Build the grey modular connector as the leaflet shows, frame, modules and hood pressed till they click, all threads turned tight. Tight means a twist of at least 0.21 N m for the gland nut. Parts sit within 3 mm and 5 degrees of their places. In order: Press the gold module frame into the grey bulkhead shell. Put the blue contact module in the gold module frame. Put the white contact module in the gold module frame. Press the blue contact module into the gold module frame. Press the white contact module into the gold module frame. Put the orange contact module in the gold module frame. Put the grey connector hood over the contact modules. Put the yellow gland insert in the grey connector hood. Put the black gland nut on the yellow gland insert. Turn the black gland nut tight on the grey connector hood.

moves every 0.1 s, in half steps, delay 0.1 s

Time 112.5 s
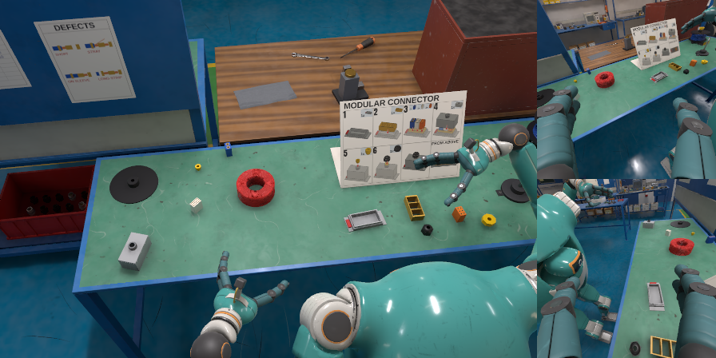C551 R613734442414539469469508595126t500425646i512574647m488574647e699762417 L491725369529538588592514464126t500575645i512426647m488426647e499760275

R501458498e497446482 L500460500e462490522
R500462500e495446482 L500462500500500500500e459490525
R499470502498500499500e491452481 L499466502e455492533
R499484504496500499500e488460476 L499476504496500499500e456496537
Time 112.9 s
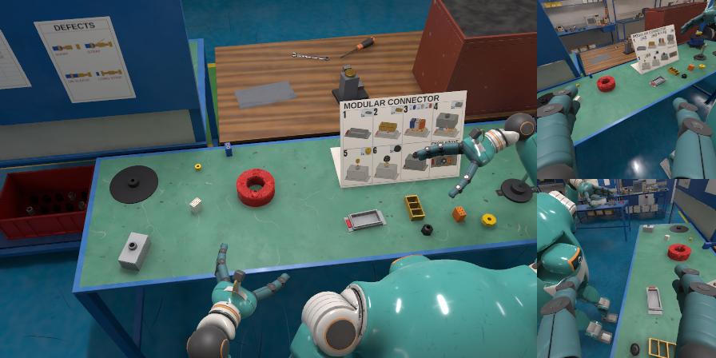C551 R613725441414539469469507595126t500425646i512574647m488574647e699750414 L491716369529538588592514464126t500575645i512426647m488426647e490758280

R498502506496500499500e489478480 L498492508494500500500e464502537
R499510504 Le480506525
hold
R502496501
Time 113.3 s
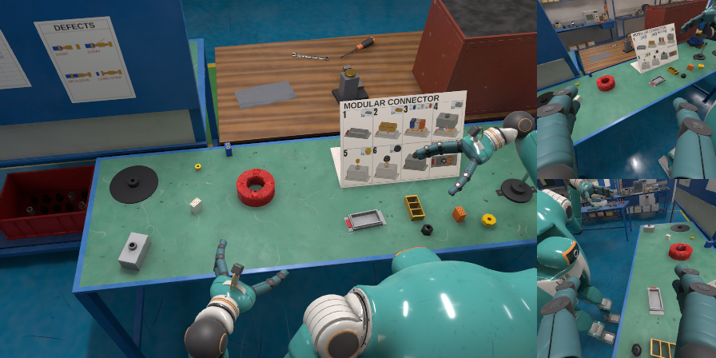C551 R612726442414539467469510594126t500425646i512574647m488574647e697745410 L491715370529541587592513463126t500575645i512426647m488426647e483758287

hold
Rt500502500i500498500m500498500
R498488499501496496500t500511500i500489500m500489500
R499478502505490491500t500512500i500488500m500488500
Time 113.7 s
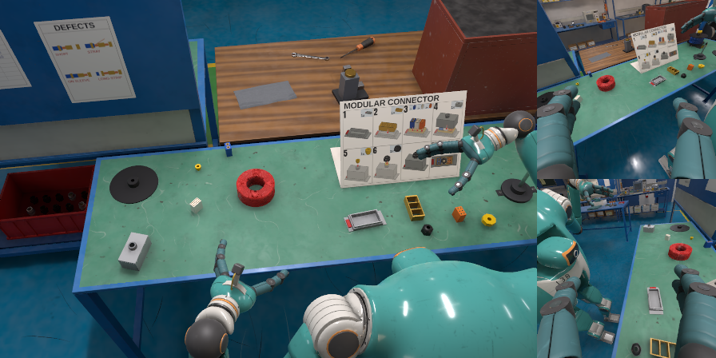C551 R613725442414539468469510594126t500427646i512572647m488572647e697745410 L491715370529540587592513463126t500575645i512426647m488426647e483758288

R500488508512482489500t500510499i500489499m500489499 L500500500
R500508513516476488500t500507499i500490499m500490499
R501530517520476489500t500506500i500489500m500489500
R502542521526476489500t500506500i500488500m500488500e484484520
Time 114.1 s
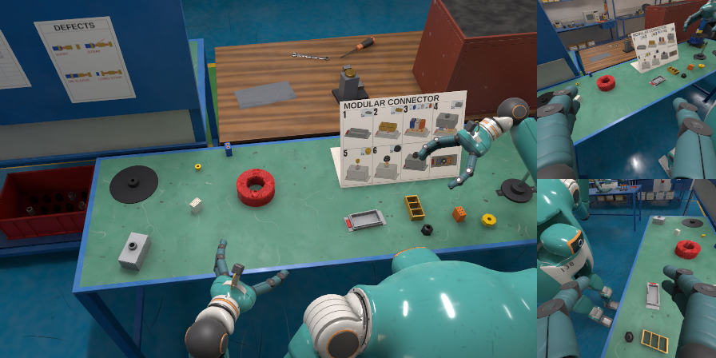C551 R613725444423549460456504590099t500440645i512556646m488556646e692739416 L491715370529540587592513463126t500575645i512426647m488426647e483758288

R502552521526476489500t500506500i500488500m500488500e494476515
R504554522527476487500t500508500i500488500m500488500e499472512
R506552523527478485500t500508500i500495500m500495500e499468510
R504556522527478485500t500509500i500495500m500495500e497472510
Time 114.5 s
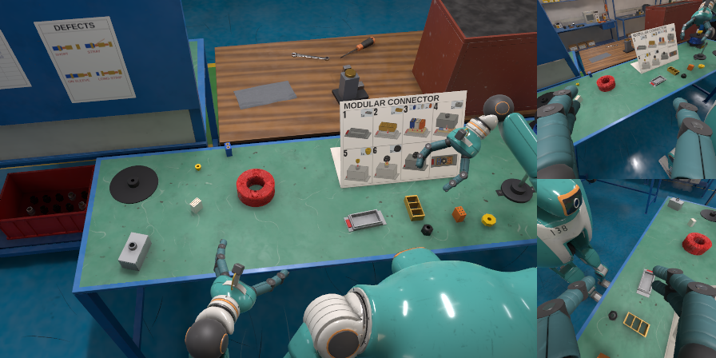C551 R614737449436564458440492580077t500448646i512542647m488542647e690734419 L491715370529540587592514463126t500575645i512426647m488426647e483758288

R504552522527478485500t500509500i500496500m500496500e497470510
R506550523525478485500t500504500i500499500m500499500e491480510
R506548521523478484500t500506499i500492499m500492499e486486511
R503546518523476484500t500501500i500499500m500499500e491478510
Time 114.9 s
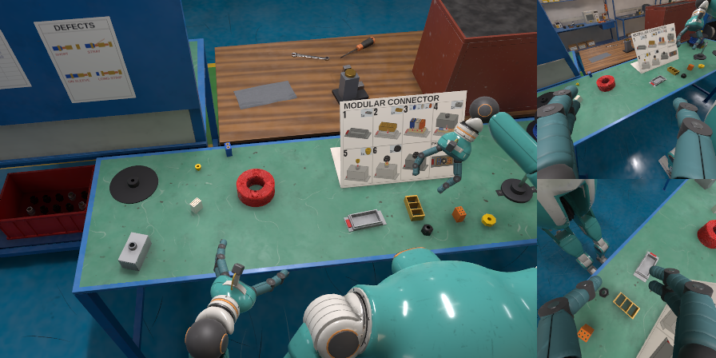C551 R616749454451578461426486566065t500457646i512539647m488539647e689729421 L491715370529540587592513463126t500575645i512426647m488426647e483758288

R503546518524476482500t500507500i500495500m500495500e491478510
R505544518524476482500t500502500i500502500m500502500
R505540518523476484500i500502500m500502500
R505538518522474483500
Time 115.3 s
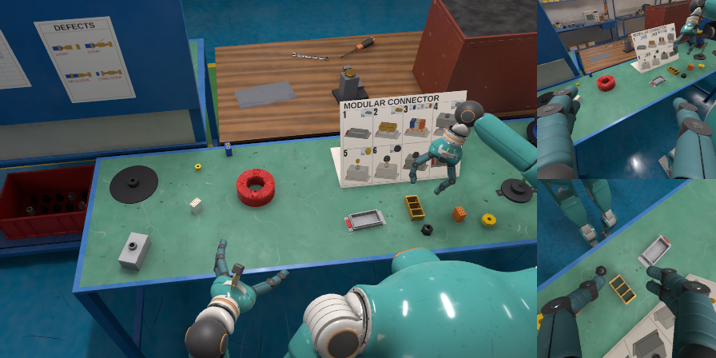C551 R617760458468589469414486548057t500462645i512536646m488536646e686725424 L491715370529540587592513463126t500575645i512426647m488426647e483758288

R503538518522474483500
R504538516522472483500
R504538514519472485500
R504536514519472487500
